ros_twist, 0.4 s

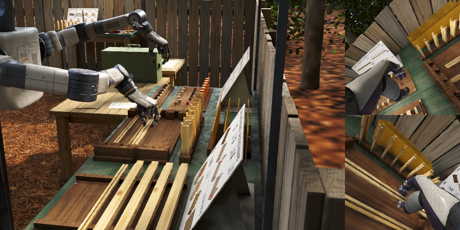R 550 103 66, 7 -3 -100, 100 -4 7, 14, tips 15 32 124, 24 61 125, 6 61 125, -10 43 56, -22 42 51. L 528 492 243, 0 0 -100, -100 3 0, 29, tips 15 -25 124, 24 -69 125, 6 -69 125, -10 -40 66, -21 -39 60. Base. Camera 858 -1440 603, -13 94 -30, 99 14 0

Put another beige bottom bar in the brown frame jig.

right_twist: {linear: {x: 0.016, y: 0.107, z: -0.004}, angular: {x: -0.02, y: -0.01, z: 0.00}}
right_gripper: {position: 0.000}
right_thumb: {thumb_x: 0.000, thumb_y: 0.000, thumb_z: 0.000}
right_index: {index_x: 0.000, index_y: 0.000, index_z: 0.000}
right_middle: {middle_x: 0.000, middle_y: 0.000, middle_z: 0.000}
right_ring: {ring_x: 0.000, ring_y: 0.000, ring_z: 0.000}
right_little: {little_x: 0.000, little_y: 0.000, little_z: 0.000}
left_twist: {linear: {x: 0.000, y: 0.000, z: 0.000}, angular: {x: 0.00, y: 0.00, z: 0.00}}
left_gripper: {position: 0.029}
left_thumb: {thumb_x: 0.000, thumb_y: 0.000, thumb_z: 0.000}
left_index: {index_x: 0.000, index_y: 0.000, index_z: 0.000}
left_middle: {middle_x: 0.000, middle_y: 0.000, middle_z: 0.000}
left_ring: {ring_x: 0.000, ring_y: 0.000, ring_z: 0.000}
left_little: {little_x: 0.000, little_y: 0.000, little_z: 0.000}
cmd_vel: {linear: {x: 0.000, y: 0.000}, angular: {z: 0.000}}
